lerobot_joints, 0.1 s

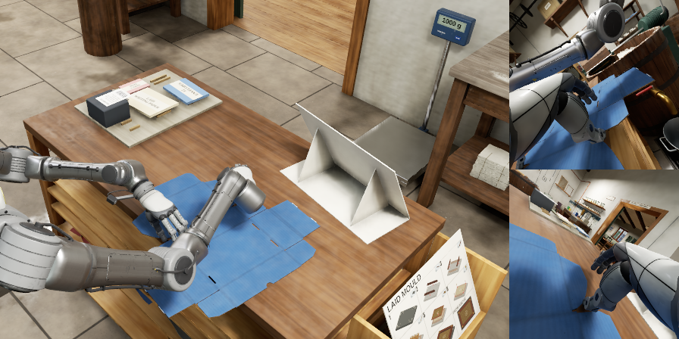R joints 46 11 -16 59 64 -45 -45, 828 -38 33, 29 36 -89, 55 69 47, 61, tips 12 13 134, 25 91 135, 6 91 135, -11 92 131. L joints 35 30 -50 105 81 -44 -38, 533 -71 32, 1 -47 -88, -3 88 -47, 64, tips 12 -11 134, 25 -91 135, 6 -91 135, -11 -92 131. Torso joints 795. Base. Camera -127 -976 1189, 58 52 -63, 69 -72 5
{"right_j1.pos": 46.1, "right_j2.pos": 10.8, "right_j3.pos": -15.8, "right_j4.pos": 59.0, "right_j5.pos": 64.0, "right_j6.pos": -45.5, "right_j7.pos": -44.8, "right_grip.pos": 59, "right_thumb_x.pos": 12.5, "right_thumb_y.pos": 13.4, "right_thumb_z.pos": 134.2, "right_index_x.pos": 24.6, "right_index_y.pos": 90.5, "right_index_z.pos": 135.2, "right_middle_x.pos": 6.4, "right_middle_y.pos": 91.1, "right_middle_z.pos": 135.3, "right_ring_x.pos": -11.3, "right_ring_y.pos": 91.9, "right_ring_z.pos": 131.3, "left_j1.pos": 34.7, "left_j2.pos": 29.6, "left_j3.pos": -49.6, "left_j4.pos": 105.4, "left_j5.pos": 81.0, "left_j6.pos": -43.7, "left_j7.pos": -38.0, "left_grip.pos": 62, "left_thumb_x.pos": 12.1, "left_thumb_y.pos": -10.9, "left_thumb_z.pos": 134.0, "left_index_x.pos": 24.5, "left_index_y.pos": -90.7, "left_index_z.pos": 135.2, "left_middle_x.pos": 6.4, "left_middle_y.pos": -91.4, "left_middle_z.pos": 135.3, "left_ring_x.pos": -11.3, "left_ring_y.pos": -92.0, "left_ring_z.pos": 131.3, "t1.pos": 794.6, "forward.pos": 0.0, "left.pos": 0.0, "turn_left.pos": 0.0}

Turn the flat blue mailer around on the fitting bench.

{"right_j1.pos": 45.0, "right_j2.pos": 12.0, "right_j3.pos": -15.2, "right_j4.pos": 60.0, "right_j5.pos": 65.6, "right_j6.pos": -46.5, "right_j7.pos": -46.2, "right_grip.pos": 65, "right_thumb_x.pos": 11.2, "right_thumb_y.pos": 7.1, "right_thumb_z.pos": 133.4, "right_index_x.pos": 24.6, "right_index_y.pos": 90.8, "right_index_z.pos": 135.2, "right_middle_x.pos": 6.4, "right_middle_y.pos": 91.6, "right_middle_z.pos": 135.3, "right_ring_x.pos": -11.3, "right_ring_y.pos": 91.7, "right_ring_z.pos": 131.3, "left_j1.pos": 35.9, "left_j2.pos": 31.0, "left_j3.pos": -47.3, "left_j4.pos": 101.7, "left_j5.pos": 87.4, "left_j6.pos": -45.0, "left_j7.pos": -43.4, "left_grip.pos": 62, "left_thumb_x.pos": 11.9, "left_thumb_y.pos": -10.8, "left_thumb_z.pos": 134.3, "left_index_x.pos": 24.6, "left_index_y.pos": -90.9, "left_index_z.pos": 135.2, "left_middle_x.pos": 6.4, "left_middle_y.pos": -91.3, "left_middle_z.pos": 135.3, "left_ring_x.pos": -11.3, "left_ring_y.pos": -91.8, "left_ring_z.pos": 131.3, "t1.pos": 794.6, "forward.pos": -0.1, "left.pos": -0.1, "turn_left.pos": 0.0}
